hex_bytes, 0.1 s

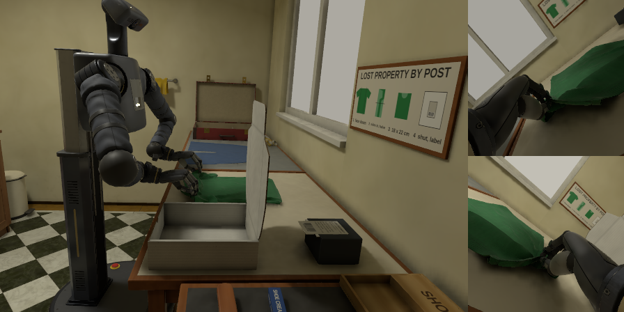R -137 406 1085, 61 79 9, 78 -62 12, 0, tips 17 46 122, 21 59 126, 4 53 124, -12 49 122, -27 51 109. L -153 406 1361, 62 78 -1, -78 62 2, 0, tips 16 -47 122, 22 -59 126, 4 -56 124, -12 -51 121, -28 -53 110. Base. Camera 442, 1 23 97, 100 -5 0

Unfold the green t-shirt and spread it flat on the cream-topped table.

7EE7C281284D800801FFF8008008008008008008008008008008008008008008007ED83080B7C58047FFFFF800800800800800800800800800800800800800800800800800800
